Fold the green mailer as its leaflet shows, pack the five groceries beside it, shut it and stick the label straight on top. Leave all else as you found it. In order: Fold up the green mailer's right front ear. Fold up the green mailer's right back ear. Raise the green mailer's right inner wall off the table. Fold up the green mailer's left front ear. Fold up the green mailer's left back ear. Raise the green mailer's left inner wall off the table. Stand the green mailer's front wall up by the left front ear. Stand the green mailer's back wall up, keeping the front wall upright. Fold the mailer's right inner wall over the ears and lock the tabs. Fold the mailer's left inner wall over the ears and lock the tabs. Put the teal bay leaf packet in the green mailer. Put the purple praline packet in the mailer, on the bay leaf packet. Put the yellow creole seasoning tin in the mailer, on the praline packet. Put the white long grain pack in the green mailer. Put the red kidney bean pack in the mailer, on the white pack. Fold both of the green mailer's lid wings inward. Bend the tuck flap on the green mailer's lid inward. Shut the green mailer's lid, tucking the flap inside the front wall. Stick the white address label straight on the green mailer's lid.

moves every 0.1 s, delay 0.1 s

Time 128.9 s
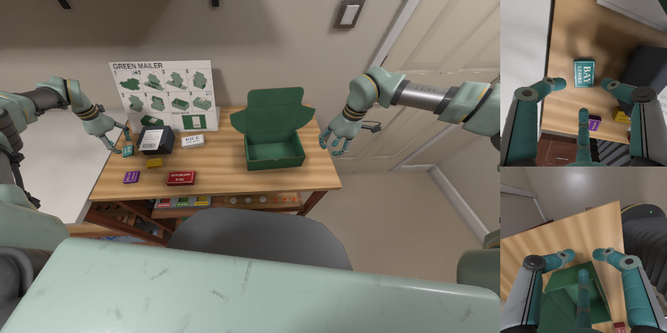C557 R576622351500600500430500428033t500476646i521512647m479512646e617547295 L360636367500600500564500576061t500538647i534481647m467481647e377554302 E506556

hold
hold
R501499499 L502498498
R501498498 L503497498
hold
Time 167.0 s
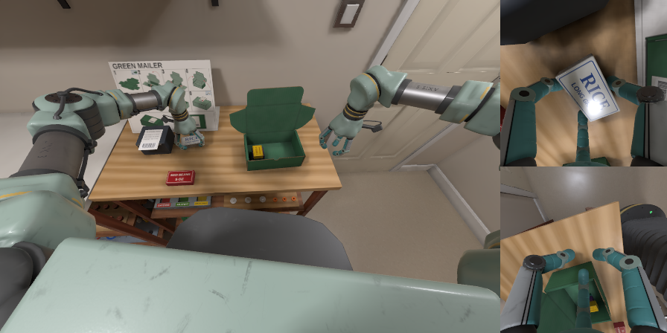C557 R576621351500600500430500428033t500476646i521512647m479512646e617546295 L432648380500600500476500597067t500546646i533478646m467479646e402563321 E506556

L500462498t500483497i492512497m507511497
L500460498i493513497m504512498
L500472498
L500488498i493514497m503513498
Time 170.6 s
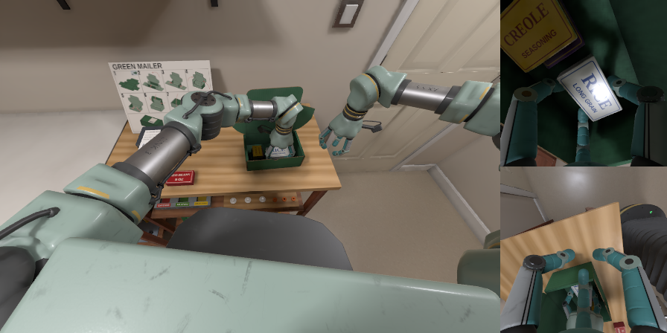C557 R575622351500600500430500428033t500476646i521512647m479512646e616547295 L529648362500600500493500600064t500547647i532480646m470482646e470567328 E506556

hold
hold
L498497498
L497497498
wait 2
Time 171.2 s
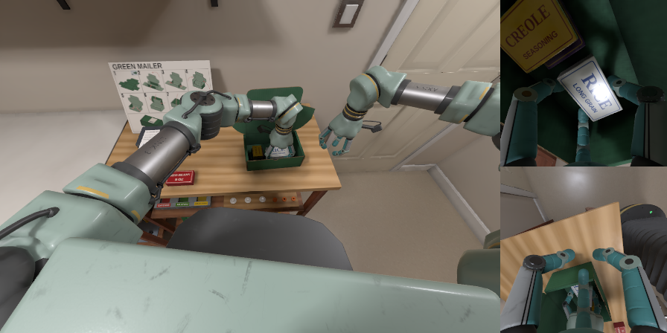C557 R575622351500600500430500428033t500476646i521512647m479512646e616547295 L529647362500600500493500600064t500547647i532480646m470482646e469567328 E506556

hold
Lt500485497i495508498m502506499
Lt500494499i499504499m500503499
Lt500501500i501500500m499500500
Lt500502500i502499500m498499500
Lt500503500i503499500m497499500
Lt500503500i504498500m496498500
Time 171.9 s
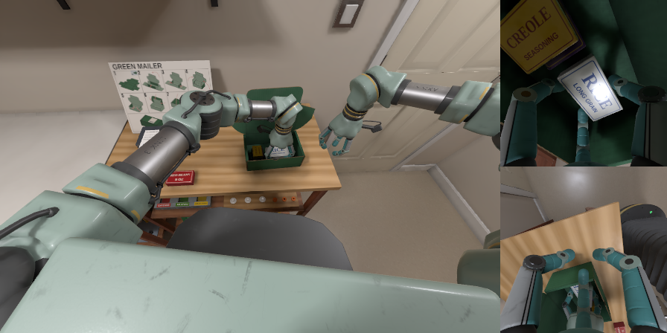C557 R575622351500600500430500428033t500476646i521512647m479512646e616547295 L529647362500600500493500600067t500550647i532479646m469481646e469567329 E506556

Lt500509500i513494501m486493501
Lt500506500m487493501
Lt500501499
Lt500496500i504499500m495498500
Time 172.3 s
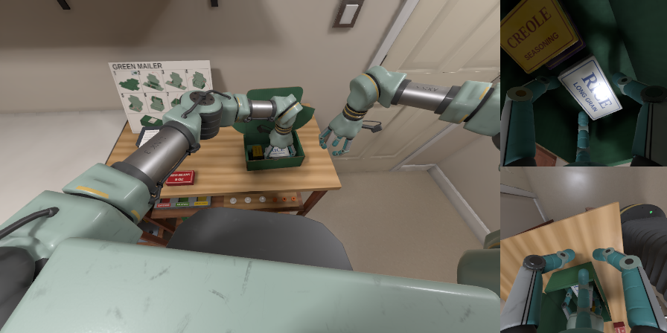C557 R575622351500600500430500428033t500476646i521512647m479512646e616547295 L529647362500600500493500600087t500557647i542474647m458475647e469567329 E506556

hold
hold
L498496498
L498478498
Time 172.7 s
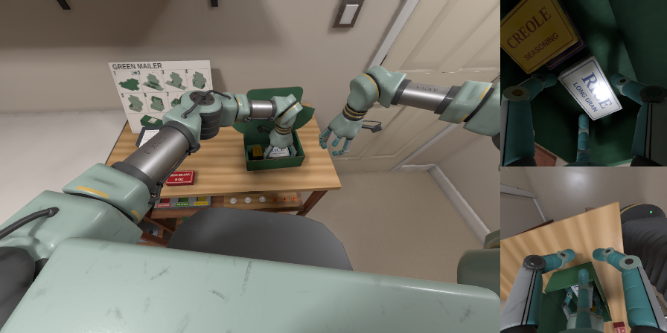C557 R575622351500600500430500428033t500476646i521512647m479512646e616547295 L529647362500600500493500600090t500553647i546473647m454474647e469567329 E506556

L498455498
L492438497
L482437493
L464453488
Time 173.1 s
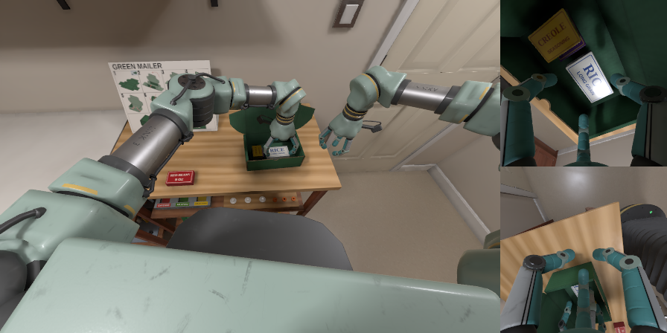C557 R575622351500600500430500428033t500476646i521512647m479512646e616547295 L528632361501600500493500600090t500553647i546473647m454474647e466559330 E506556

L448472483499501500500
L437487480
L433495478499501500500
L432498477
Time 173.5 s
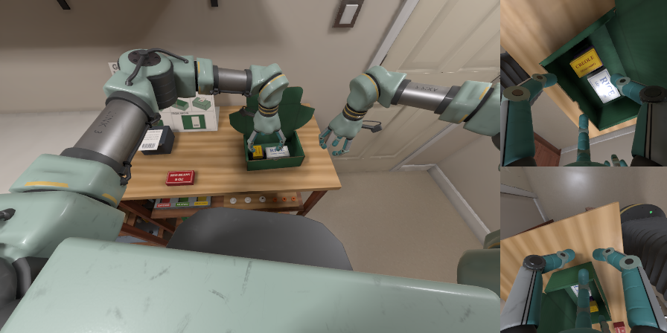C557 R575622351500600500430500428033t500476646i521512647m479512646e616547295 L510623356501600500494500600090t500553647i546473647m454474647e447549333 E506556

L433499478
L433499478500501501500
L433499478
L433500478
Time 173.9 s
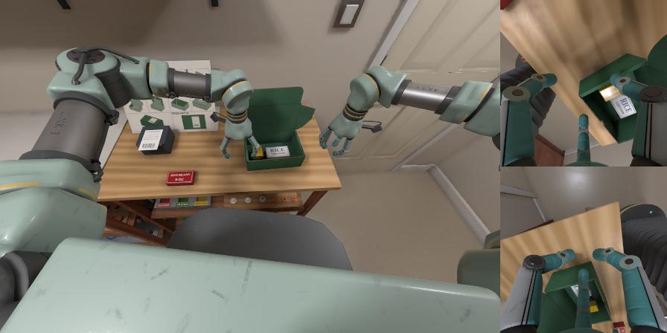C557 R575622351500600500430500428033t500476646i521512647m479512646e617547295 L487623348500600501495499600090t500553647i546473647m454474647e423547331 E506556

L433499478499501500500
L433499478
L433499478499501500500
L434499478
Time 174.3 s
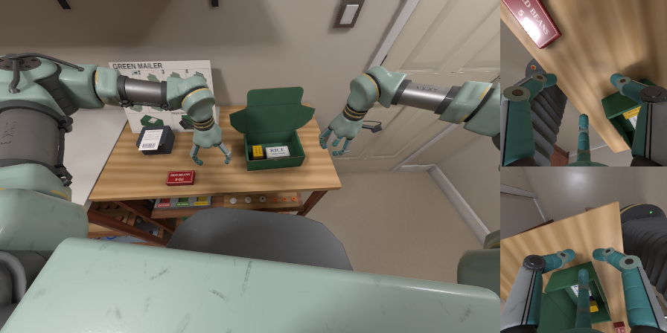C557 R576622351500600500430500428033t500476646i521512647m479512646e617547295 L463623341501600500496500600090t500553647i546473647m454474647e401546322 E506556

L434499478500501501500
L434500478500501501500
L436503479
L450520483
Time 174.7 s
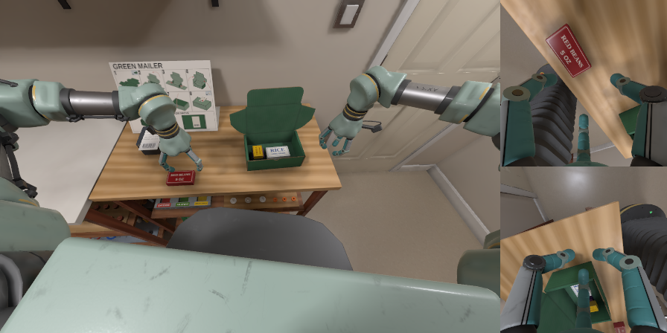C557 R576622351500600500430500428033t500476646i521512647m479512646e617547295 L440623334500600500497500600090t500553647i546473647m454474647e380545306 E506556

L467537489
L484535493
L494520497
hold
